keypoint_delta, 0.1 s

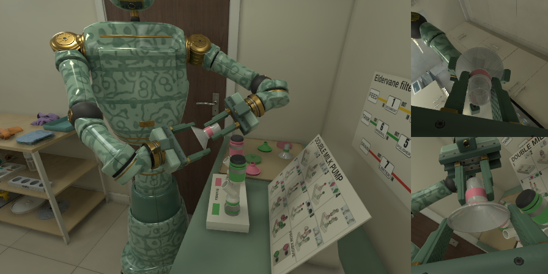R -21 242 535, 77 -2 64, 50 64 -59, 78. L 19 222 546, -86 44 -25, 49 64 -59, 30. Base. Camera 1366, 0 40 91, 100 0 0

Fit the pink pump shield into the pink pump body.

R500500500502503497498496502 L500501499509512490490486514 B500500500
